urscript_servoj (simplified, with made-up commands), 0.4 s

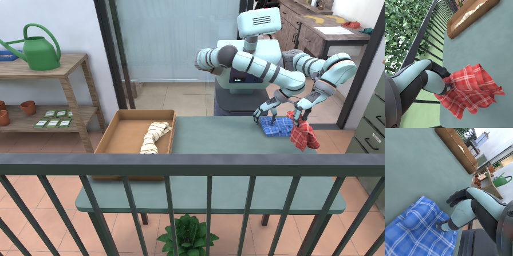R joints 139 17 -103 74 -115 134 -64, 518 32 852, 0 2 -100, 0 -100 -2, 51, tips 12 7 105, 18 72 105, 3 71 105. L joints 115 42 -49 49 125 -100 3, 715 91 986, 3 1 -100, -47 88 0, 0, tips 8 -39 101, 19 -43 104, 5 -50 106. Torso joints 82. Base. Camera 1407 -240 1468, -81 -4 -59, -4 100 -2
right: servoj([2.4233, 0.2968, -1.7921, 1.2857, -2.0009, 2.3475, -1.1252])
right: rq_move(92)
right: set_thumb([0.012, 0.007, 0.105])
right: set_index([0.018, 0.072, 0.105])
right: set_middle([0.003, 0.071, 0.105])
left: servoj([2.0036, 0.7261, -0.8502, 0.8589, 2.1813, -1.7385, 0.0438])
left: rq_move(255)
left: set_thumb([0.008, -0.039, 0.101])
left: set_index([0.019, -0.043, 0.104])
left: set_middle([0.005, -0.050, 0.106])
set_torso([0.082])
set_base([0.000, 0.000, 0.0000])

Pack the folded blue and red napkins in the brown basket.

right: servoj([2.3914, 0.2770, -1.7939, 1.2799, -2.0052, 2.3314, -1.0944])
right: rq_move(93)
left: set_thumb([0.017, -0.061, 0.089])
left: set_index([0.016, -0.027, 0.095])
left: set_middle([0.004, -0.036, 0.100])
set_base([0.000, 0.000, 0.0001])
